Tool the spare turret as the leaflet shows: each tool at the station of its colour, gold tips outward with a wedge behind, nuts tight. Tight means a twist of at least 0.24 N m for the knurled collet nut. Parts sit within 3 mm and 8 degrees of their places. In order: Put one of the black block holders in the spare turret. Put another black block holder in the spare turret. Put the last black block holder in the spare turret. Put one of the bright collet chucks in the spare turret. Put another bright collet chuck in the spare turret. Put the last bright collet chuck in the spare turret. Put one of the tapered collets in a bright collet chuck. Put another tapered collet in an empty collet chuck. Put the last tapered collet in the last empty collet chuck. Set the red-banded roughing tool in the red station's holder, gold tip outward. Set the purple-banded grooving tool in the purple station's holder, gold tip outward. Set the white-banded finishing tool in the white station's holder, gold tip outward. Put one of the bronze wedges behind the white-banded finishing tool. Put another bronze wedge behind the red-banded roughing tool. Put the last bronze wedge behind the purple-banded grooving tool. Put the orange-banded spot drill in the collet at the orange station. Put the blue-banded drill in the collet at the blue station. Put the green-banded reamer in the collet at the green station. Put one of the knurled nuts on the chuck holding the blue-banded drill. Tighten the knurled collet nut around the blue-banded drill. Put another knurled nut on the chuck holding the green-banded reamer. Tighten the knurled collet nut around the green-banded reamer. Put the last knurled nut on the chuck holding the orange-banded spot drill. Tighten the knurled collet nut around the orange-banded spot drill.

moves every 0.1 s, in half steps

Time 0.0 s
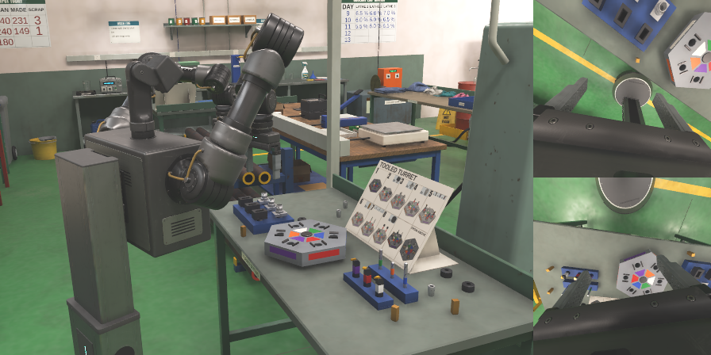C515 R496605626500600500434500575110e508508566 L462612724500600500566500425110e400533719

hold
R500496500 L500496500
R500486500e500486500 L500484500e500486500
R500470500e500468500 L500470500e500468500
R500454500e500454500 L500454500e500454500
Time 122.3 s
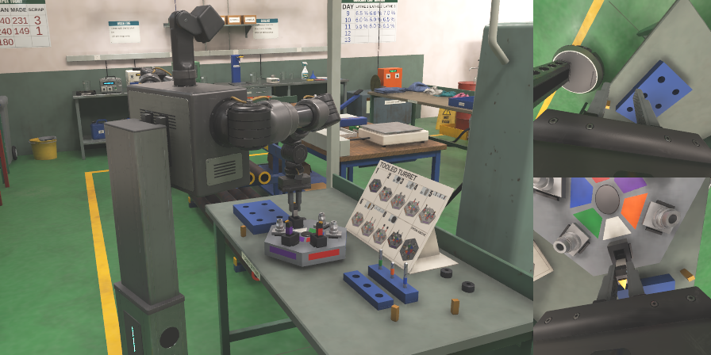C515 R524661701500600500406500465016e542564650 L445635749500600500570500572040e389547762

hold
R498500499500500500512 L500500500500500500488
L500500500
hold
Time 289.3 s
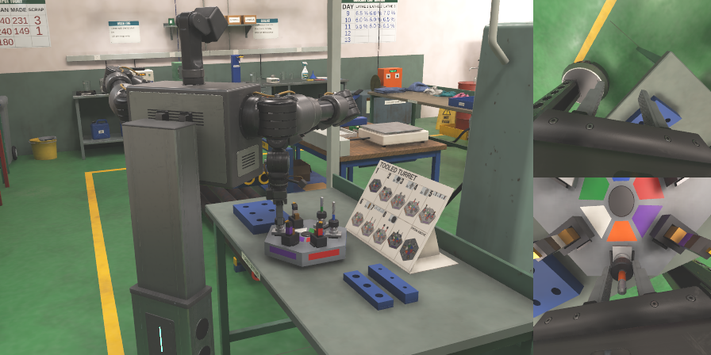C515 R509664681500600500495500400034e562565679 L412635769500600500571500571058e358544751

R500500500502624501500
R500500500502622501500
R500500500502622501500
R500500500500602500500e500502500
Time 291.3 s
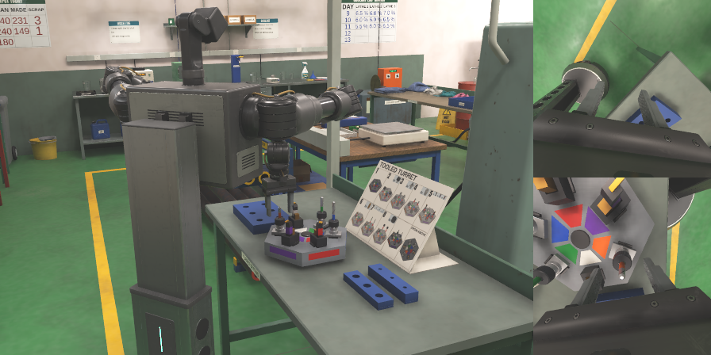C515 R509654681500600501407500462070e563558678 L412635769500600500571500571058e358545751

R541416481
R572436470
R592456464e583454414
R605470459e588468399
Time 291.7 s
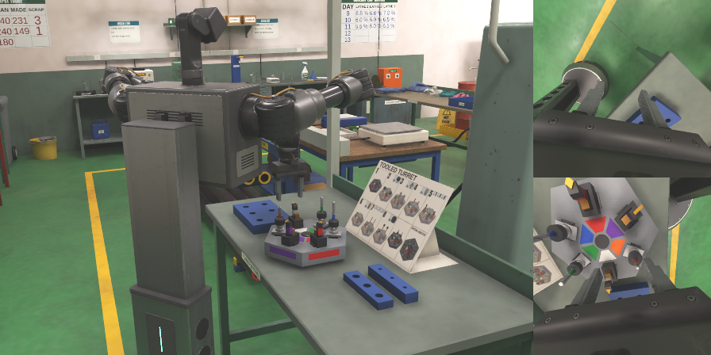C515 R521641677500600501407501462070e575546667 L412635769500600500571500571058e358545751

R606478457e585478389
R605480459
R603482458
R605480459
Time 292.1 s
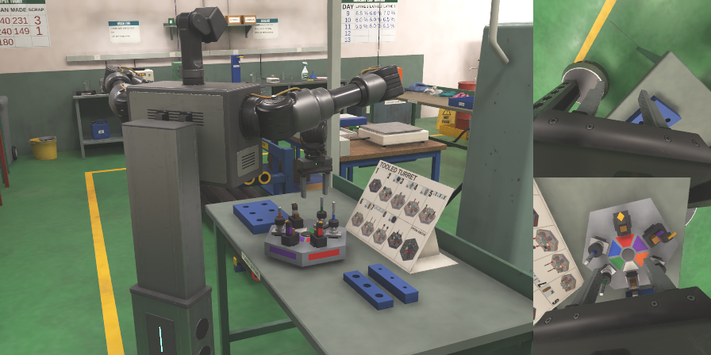C515 R541637668500600501408500462070e591543644 L412635769500600500571500571058e358545751

R606480457
R606480457
R605482459e528498377
R597482462
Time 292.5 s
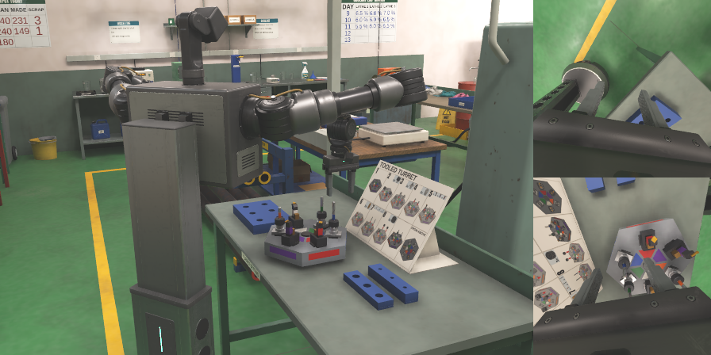C515 R559633661500600501408500462070e600543618 L412635769500600500571500571058e358545751

R582484468
R565486476
R545492482e500494461
R526496490
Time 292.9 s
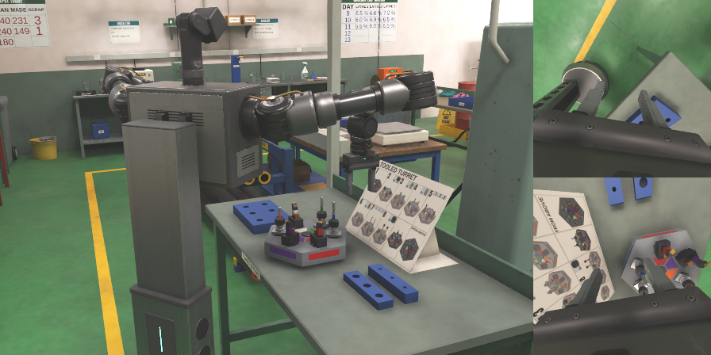C515 R574630655500600501407500462070e601543603 L412635769500600500571500571058e358545751

R512498497
hold
hold
hold
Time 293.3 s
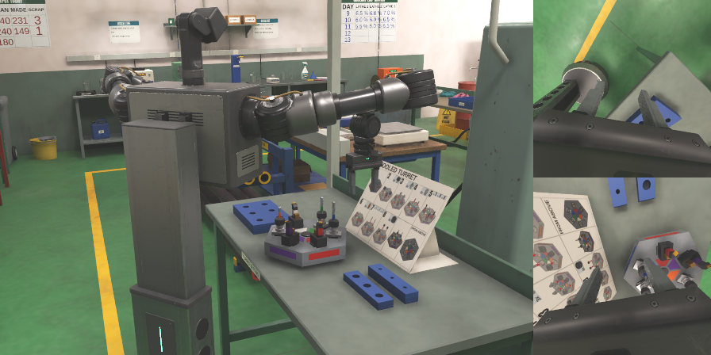C515 R577630654500600501407500462070e601542602 L412635769500600500571500571058e358545751

R489502515500500500480
R475504533
R458504556
R448506573498498499500
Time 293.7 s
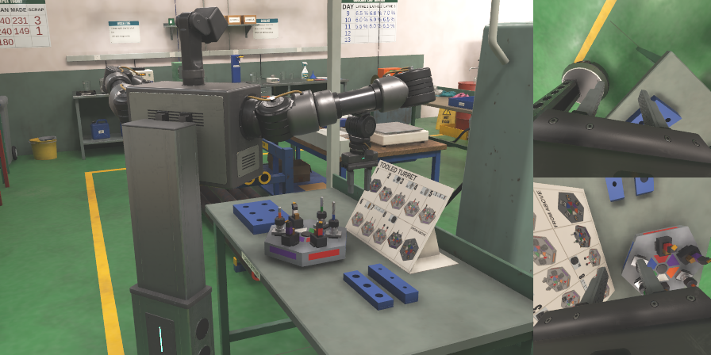C515 R573631660500600501407500462050e600541610 L412635769500600500571500571058e358545751

R439508585
R436508588500498500500e469486617
R436508588
R437508584502498501500
